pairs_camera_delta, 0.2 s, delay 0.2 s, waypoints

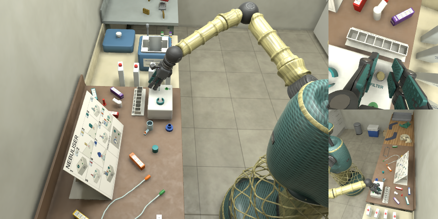R -61 -144 1547, -48 58 66, 1 -75 67, 30. Base. Camera 1192, 2 -66 -75

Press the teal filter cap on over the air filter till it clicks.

position x=+3 y=+11 z=-68 rotation rx=+0.0 ry=-0.1 rz=+0.1 grip=+7 | base forward=+0 left=+0 turn_left=+0.0
